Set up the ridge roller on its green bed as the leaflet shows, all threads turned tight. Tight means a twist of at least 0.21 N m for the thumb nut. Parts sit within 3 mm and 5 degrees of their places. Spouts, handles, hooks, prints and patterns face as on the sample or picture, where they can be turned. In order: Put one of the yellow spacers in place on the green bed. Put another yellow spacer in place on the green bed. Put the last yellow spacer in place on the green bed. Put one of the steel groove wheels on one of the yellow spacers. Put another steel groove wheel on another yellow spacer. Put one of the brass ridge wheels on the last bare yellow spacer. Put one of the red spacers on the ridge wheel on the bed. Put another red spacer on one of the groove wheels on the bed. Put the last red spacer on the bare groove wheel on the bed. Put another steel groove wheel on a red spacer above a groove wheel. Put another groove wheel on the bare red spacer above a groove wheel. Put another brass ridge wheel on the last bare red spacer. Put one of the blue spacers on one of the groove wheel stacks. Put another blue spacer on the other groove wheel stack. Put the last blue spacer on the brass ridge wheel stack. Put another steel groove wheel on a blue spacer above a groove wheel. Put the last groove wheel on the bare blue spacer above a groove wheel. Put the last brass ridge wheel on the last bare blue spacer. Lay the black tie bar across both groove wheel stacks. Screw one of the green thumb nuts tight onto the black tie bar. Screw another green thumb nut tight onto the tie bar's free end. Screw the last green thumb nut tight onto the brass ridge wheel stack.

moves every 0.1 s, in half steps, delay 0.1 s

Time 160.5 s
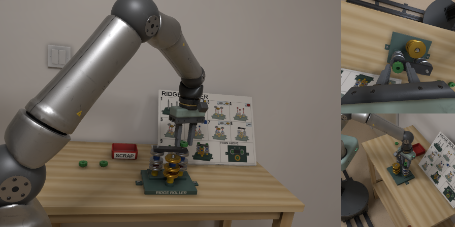C515 R522586484500600500425500434038e484494409

R501500502500394500500
R500500500500392500500
R500500500500392500500
R500500500500392500500e529516480
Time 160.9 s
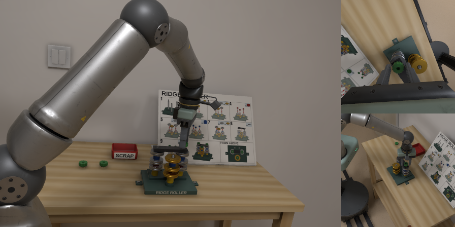C515 R522586484500600500498500400038e490496406

R500500500500400500500
R502500499500440500500
R500500500500480500500
hold
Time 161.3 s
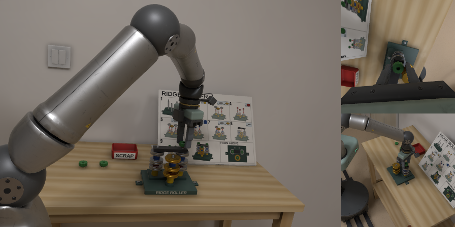C515 R523586484500600500553500416038e493498404

R500500500500502500480
hold
hold
hold
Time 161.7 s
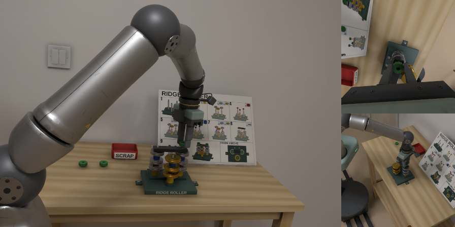C515 R522586484500600500553500415029e493498404

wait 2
R500500500500546500500
R500500500500592500500
R500500500500606500500
R500500500500608500500
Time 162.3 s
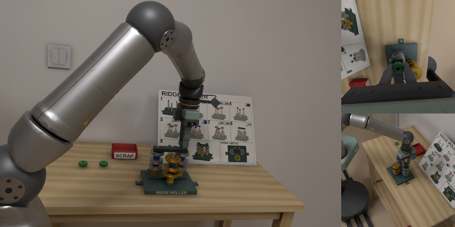C515 R522586484500600500490500401029e489496406

R500500500500608500500
R500500500500606500500
R500500500500608500500
R500500500500608500500
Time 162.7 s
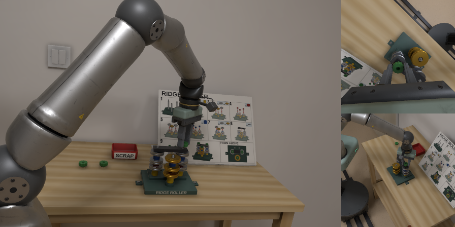C515 R522586484500600500420500441029e484494410

R500500500500608500500
R500500500500608500500
R500500500500608500500
R500500500500606500500
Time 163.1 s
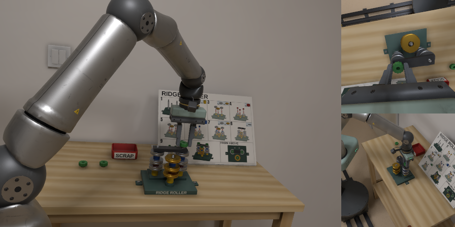C515 R522587484500600500400500510029e478493413

R500500500500606500500
R500500500500608500500
R500500500500608500500e487498512
R500500500500608500500
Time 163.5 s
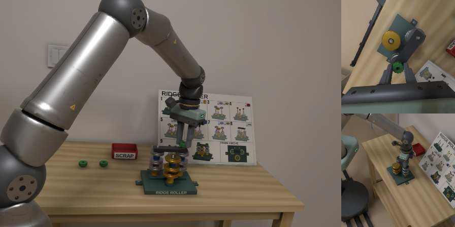C515 R523587484500600500440500580029e474492416

R500500500500608500500
R500500500500608500500
R500500500500608500500
R500500500500608500500
